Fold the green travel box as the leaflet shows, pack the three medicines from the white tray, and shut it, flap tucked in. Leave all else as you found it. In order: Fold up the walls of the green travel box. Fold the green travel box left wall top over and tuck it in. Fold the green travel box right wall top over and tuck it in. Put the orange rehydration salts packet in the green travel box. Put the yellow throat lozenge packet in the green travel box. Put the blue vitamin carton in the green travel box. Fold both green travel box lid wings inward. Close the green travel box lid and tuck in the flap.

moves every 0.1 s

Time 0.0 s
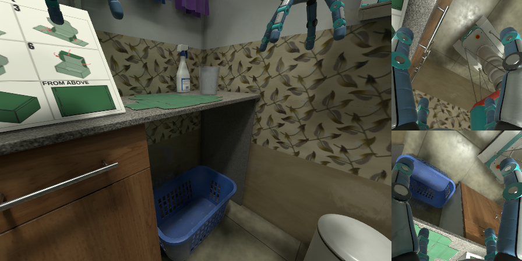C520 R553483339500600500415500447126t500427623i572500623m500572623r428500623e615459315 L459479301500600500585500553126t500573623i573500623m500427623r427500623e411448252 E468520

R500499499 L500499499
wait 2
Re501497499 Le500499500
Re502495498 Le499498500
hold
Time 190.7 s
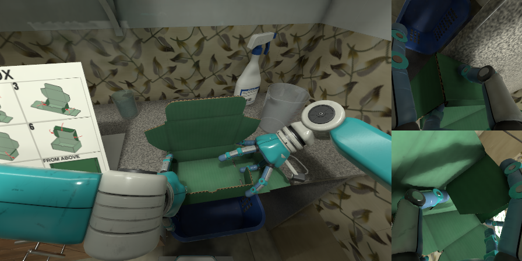C544 R530589303430571491430429494081t500478623i572500621m500573624r438500624e590542240 L487588287505589546400507496005t500511624i579500620m500492623r420500619e412530265 E500545

L498507500t500495498m500504499r512500506
Rt500498501 L499503499498499500500t500498499m500501499r504500502
L499498499501499500500t500501500m500499500r501500500
L499495502503497500500t500502500m500498500r501500500
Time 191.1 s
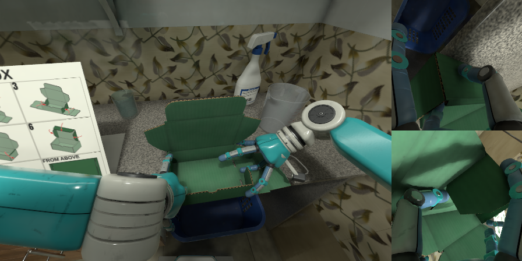C544 R530589303430570491430429494082t500478622i572500621m500573624r438500624e590542239 L487588287504588548400506496009t500512624i579500620m500490624r420500619e413530265 E500545

Rt500499501 L499493504506494502500t500504500m500497499
Rt500501500 L500492504508493503500t500505500m500497499
Rt500503499 L500493504509494503500t500503499i508500495m500497498r492500495
L499494504510495503500t500500499i511500493r488500493
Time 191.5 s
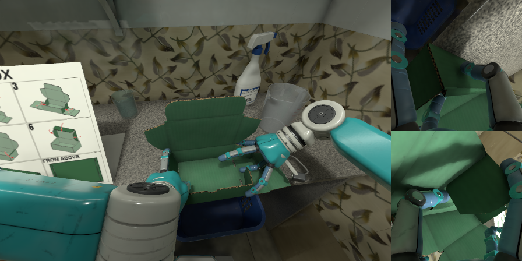C544 R530589303430571491430429494080t500479622i572500621m500573624r438500624e590542239 L486585289496581558401504488019t500516624i582500619m500484624r418500618e416532264 E500545

Rt500498501 L499496504510496503500i511500493m500500498e509501501
L500498502509497503500i510500493m500502498r490500493
L500500501507498502500i508500494r494500495
L500503498506499501500m500503499r495500496
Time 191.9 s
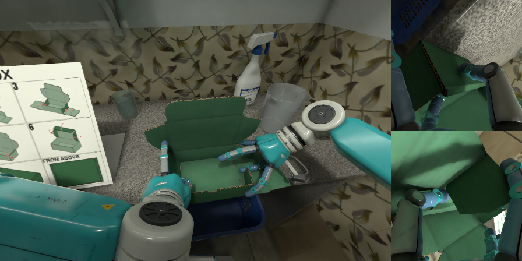C544 R530589303430570491430429494081t500478623i572500621m500573624r438500624e590542239 L486584290491573568401503484019t500515623i594500611m500483623r406500610e420533264 E500545

Rt500500499 L500504497505500501500i503500497m500504499
Rt500501498
L499501499i501500499m500504499
Rt500498501 Lm500504499
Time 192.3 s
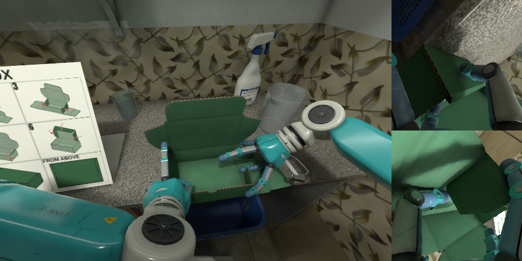C544 R530589303430570491430429494080t500479621i572500621m500573624r438500624e590542239 L486585289491571570401502484018t500515623i595500609m500483623r404500609e421533262 E500545

Rt500498502 Lm500505499
hold
hold
Rt500501500 Lm500499500r508500506
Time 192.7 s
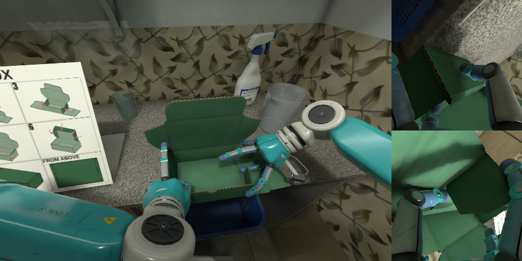C544 R530589303430570491430429494081t500478623i572500621m500573624r438500624e590542239 L486585289491571570401502484017t500515623i596500608m500485623r404500609e421533262 E500545

Rt500503498 Lr517500512
Lr515500510
Rt500498501 Lm500511497r513500508
Lr509500504
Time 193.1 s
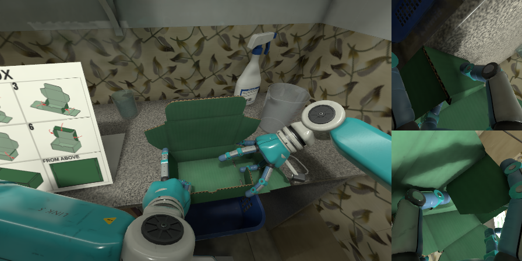C544 R530589303430571491430429494079t500480621i572500621m500573624r438500624e590542239 L486585289491571570401502484018t500515623i596500608m500483624r419500619e421533262 E500545

Lr508500503
L500499500m500509497r506500502
Rt500500499 Lr506500501
Rt500501498 Lr506500501
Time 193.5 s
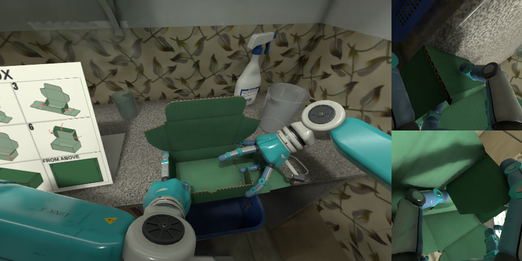C544 R530589303430570491430429494081t500478622i572500621m500573624r438500624e590542239 L486586289491571570401502484014t500515623i596500608m500488624r428500622e421533262 E500545

Lr506500501
Rt500498501 Lr507500501
Rt500498502 Lr507500501
Lt500492500m500502499r506500500
Lm500516491r505500500
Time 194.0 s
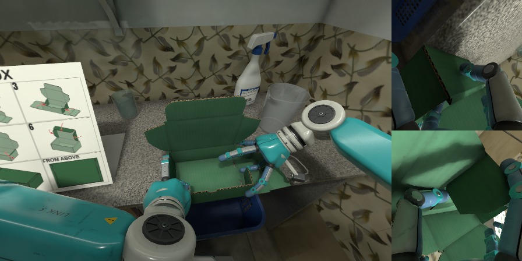C544 R530589303430570491430429494082t500478622i572500621m500573624r438500624e590542239 L486586289491571570401502484013t500514623i596500608m500488624r437500623e421533262 E500545

Rt500501500
Rt500503499 Lt500493499
Lt500490498
Rt500498501 Lt500488496
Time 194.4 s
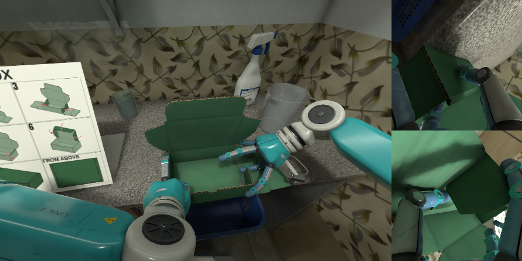C544 R530589303430571491430429494079t500480622i572500621m500573624r438500624e590542239 L486586289490571570401502484006t500509625i596500608m500490623r440500623e421533262 E500545

Lt500486494
Lt500486490
Lt500486488
Rt500500499
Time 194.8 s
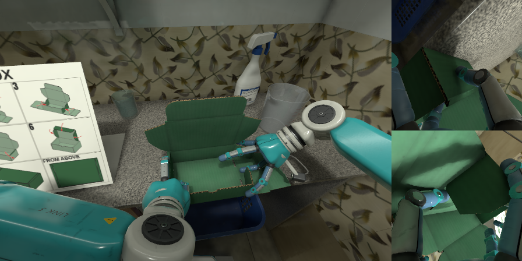C544 R530589303430571491430429494081t500478623i572500621m500573624r438500624e590542239 L486586289490571570401502484004t500507624i596500608m500489623r440500623e421533262 E500545

Rt500501498
hold
Rt500498501
Lt500499501m500510496r507500500
Lm500516490
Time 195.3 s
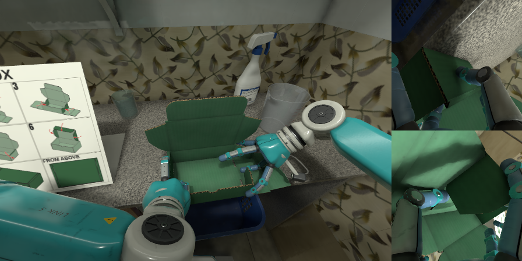C544 R530589303430571491430429493081t500478622i572500621m500573624r438500624e590542239 L486586289490571570401502484004t500507622i596500608m500490622r440500623e421533262 E500545

Rt500499501 Lt500497502
Rt500501500 Lt500494499
Rt500503499 Lt500490497
Lt500488493
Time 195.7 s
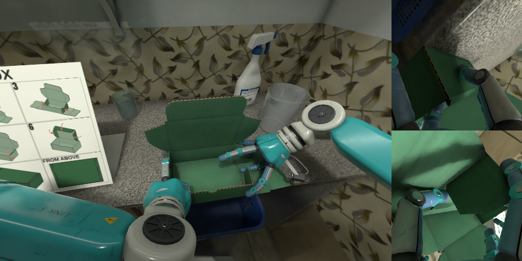C544 R530589303430571491430429493081t500479622i572500621m500573624r438500624e590542239 L486586289490571570401502484005t500510626i596500608m500491622r446500623e421533262 E500545

Rt500498501 Lt500486489m500515490
hold
hold
hold
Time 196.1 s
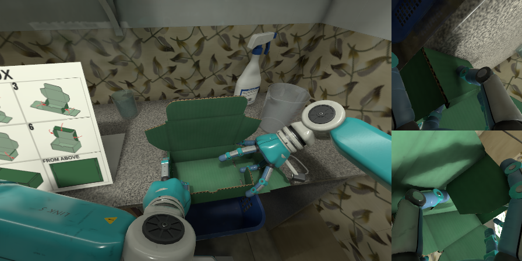C544 R530589303430571491430429493081t500478623i572500621m500573624r438500624e590542239 L486586289490571570401502484004t500508623i596500608m500491622r447500623e421533262 E500545

Rt500500499
Rt500501498
hold
Rt500498501
L499499499500502503500
L499499499499504505500
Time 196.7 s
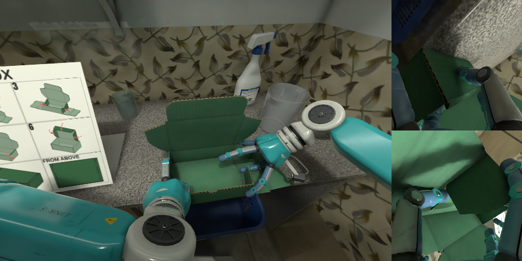C544 R530589303430570491430429493082t500478622i572500621m500573624r438500624e590542239 L486586289490570570401499486004t500508623i596500608m500491622r447500623e421533263 E500545

Rt500500501 L499499500497503503500
Rt500501500 L499499500495501500500
Rt500503499 L499500501494500499500
L500500501494500499500
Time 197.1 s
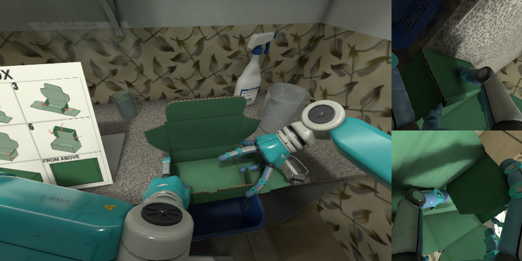C544 R530589303430571491430429493080t500479622i572500621m500573624r438500624e590542239 L486586290491575565401498488004t500508623i596500608m500491622r446500623e420532264 E500545

Rt500498501 L500500500494500499500t500499500
L500500500494500499500t500497500r502500500
L500500501494500499500t500496500r503500500
L499501501493500499500t500492498r505500501
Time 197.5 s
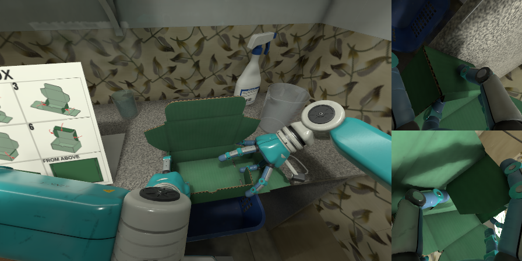C544 R530589303430570491430429493081t500478623i572500621m500573624r438500624e590542239 L486586290492580560401499488005t500510625i596500608m500492621r445500622e419532265 E500545

Rt500500499 L499502501493500499500t500489496r507500502
Rt500501498 L498503501493500499500t500486493m500515490r510500502
Lt500484490r512500503
Rt500498501 L499504502496500500500
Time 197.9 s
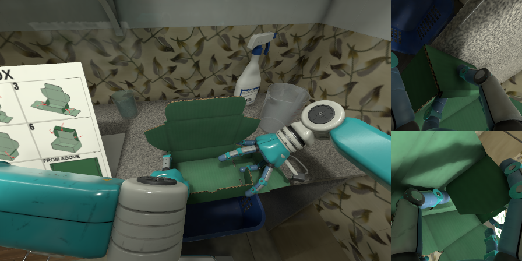C544 R530589303430571491430429493080t500479621i572500621m500573624r438500624e590542240 L486586290493583555401499489004t500509625i596500608m500492621r443500622e418531265 E500545

Lt500497498r504500501
Lt500496496r508500501
Rt500500501 Lt500493494r512500502
Rt500501500 L498505501495500500500t500490491r515500502
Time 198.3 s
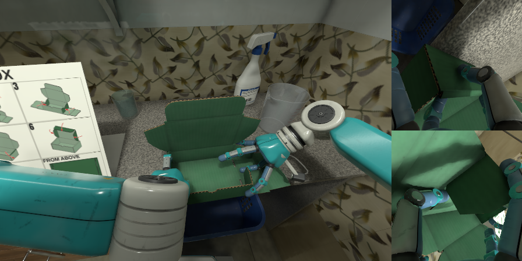C544 R530589303430571491430429493081t500478623i572500621m500573624r438500624e590542240 L486586290493584555401499489005t500511624i596500608m500493621r442500622e418531265 E500545

Rt500503499 L498506501495500499500t500486490
Rt500499500 L498508501494499499500t500483490m500515490r515500502
Rt500498501 L497509502t500480490
L497510502493499499500
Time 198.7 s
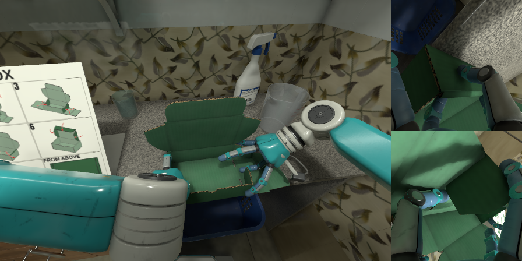C544 R530589303430571491430429493082t500478623i571500621m500573624r437500624e590542240 L486586290493584554401499489004t500510624i596500608m500493621r441500621e418531265 E500545

Ri487500503 L497510502492499499500t500495500r509500503
Rt500500499 Lt500492498r512500503
Rt500502498 Lt500489497r512500503
Lt500486494
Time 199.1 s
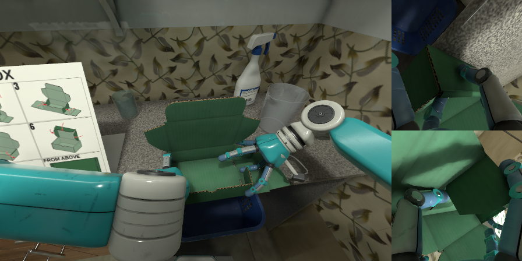C544 R530589303430571491430429493081t500479621i571500621m500573624r437500624e590542240 L486586290494585552401500488004t500510626i596500608m500493621r439500621e418531266 E500545

Rt500498501 Lt500483491
L497511502t500481487
L497512503492499499500
Rt500499501 L497514503491499499500
Rt500501500 L497516503490499499500
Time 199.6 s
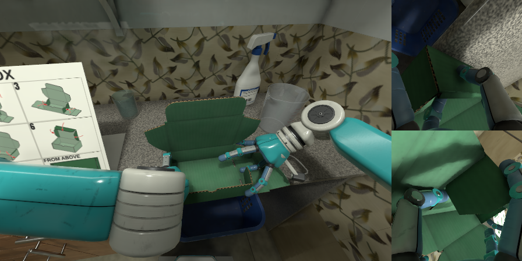C544 R530589303430571492430429493082t500478622i571500621m500573624r437500624e590542240 L486587290494586550401500488003t500509624i596500608m500492621r437500620e417531266 E500545

Rt500503499 L497517503490499499500t500497499
L497517503490499499500t500495498
Rt500498501 Lt500493496
Lt500489494
